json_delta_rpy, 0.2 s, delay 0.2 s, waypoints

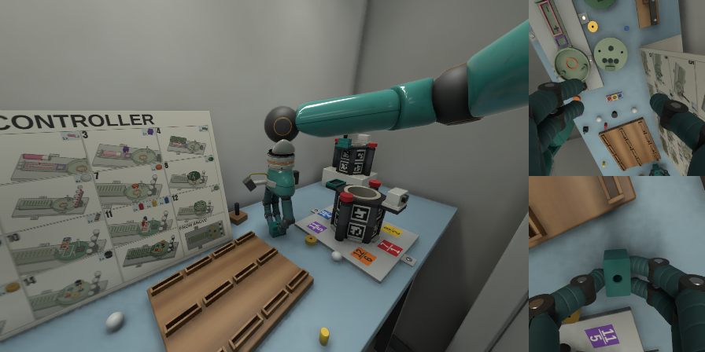R 404 -353 30, 0 1 -100, 92 -39 0, 16, tips 0 -17 144, 12 17 146, -12 17 146. L 478 165 291, 0 0 -100, 87 -50 0, 62, tips 0 40 145, 12 -39 146, -12 -39 146. Base. Head -46 20. Camera 173 -67 290, 65 -67 -34, -72 -70 0

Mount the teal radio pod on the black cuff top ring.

{"right": {"position": {"x": -1.5, "y": -2.8, "z": 48.6}, "rotation": {"roll": -0.3, "pitch": 0.3, "yaw": 0.4}, "grip": 0.02, "thumb": {"thumb_x": 0.0, "thumb_y": 30.5, "thumb_z": -18.0}, "index": {"index_x": 0.0, "index_y": -25.1, "index_z": -12.0}, "middle": {"middle_x": 0.0, "middle_y": -25.3, "middle_z": -12.3}}, "left": {"position": {"x": 0.3, "y": -0.2, "z": 0.2}, "rotation": {"roll": -0.2, "pitch": 0.6, "yaw": -0.5}, "grip": 0.50, "thumb": {"thumb_x": 0.0, "thumb_y": 0.9, "thumb_z": -0.2}, "index": {"index_x": 0.0, "index_y": 0.5, "index_z": 0.1}, "middle": {"middle_x": 0.0, "middle_y": -0.3, "middle_z": 0.0}}, "base": {"forward": 0.0, "left": -0.3, "turn_left": 0.0}}
